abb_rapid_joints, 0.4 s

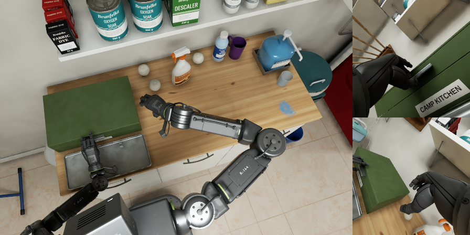R joints 97 73 -93 132 61 -42 41, 482 -162 1190, 29 19 -94, 78 53 35, 53, tips 13 7 105, 18 72 105, 3 72 105, -10 73 102, -23 72 93. L joints 18 38 -68 107 -79 -68 108, 500 122 997, 92 0 -39, -39 0 -92, 22, tips 13 -29 104, 17 -80 107, 4 -47 104, -10 -60 102, -23 -75 92. Torso joints 840. Base. Camera 86 -142 2077, 35 -12 -93, -30 -95 1
T_ROB_R: MoveAbsJ [97.0,72.6,-92.8,132.4,60.5,-41.8,40.8], vmax, fine, tool0;
T_ROB_R: g_MoveTo 52.6;
T_ROB_R: Set_thumb [12.6,6.7,104.8];
T_ROB_R: Set_index [17.6,71.8,105.1];
T_ROB_R: Set_middle [3.4,71.9,105.0];
T_ROB_R: Set_ring [-10.2,73.1,102.3];
T_ROB_R: Set_little [-22.8,71.6,92.7];
T_ROB_L: MoveAbsJ [18.2,38.2,-68.3,107.1,-79.2,-68.3,108.5], vmax, fine, tool0;
T_ROB_L: g_MoveTo 22.1;
T_ROB_L: Set_thumb [12.9,-28.8,104.2];
T_ROB_L: Set_index [17.2,-80.0,106.8];
T_ROB_L: Set_middle [3.6,-47.1,104.4];
T_ROB_L: Set_ring [-10.3,-60.5,102.0];
T_ROB_L: Set_little [-23.2,-75.3,91.6];
Set_torso [840.1];
Set_base [0.0,0.0,0.0];

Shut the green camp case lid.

T_ROB_R: MoveAbsJ [96.9,72.5,-92.8,132.3,60.6,-41.7,40.7], vmax, fine, tool0;
T_ROB_R: g_MoveTo 52.9;
T_ROB_R: Set_thumb [12.5,7.1,104.8];
T_ROB_R: Set_index [17.5,71.9,105.1];
T_ROB_R: Set_middle [3.5,71.4,105.3];
T_ROB_R: Set_ring [-10.2,72.9,102.3];
T_ROB_R: Set_little [-23.5,74.5,91.4];
T_ROB_L: MoveAbsJ [18.0,38.0,-68.4,106.7,-79.3,-68.3,108.8], vmax, fine, tool0;
T_ROB_L: g_MoveTo 20.4;
T_ROB_L: Set_thumb [13.6,-30.4,104.0];
T_ROB_L: Set_index [17.3,-80.0,106.9];
T_ROB_L: Set_middle [3.6,-49.1,104.9];
T_ROB_L: Set_ring [-10.3,-61.2,102.2];
T_ROB_L: Set_little [-23.0,-75.0,91.4];
Set_base [-0.1,0.0,0.0];
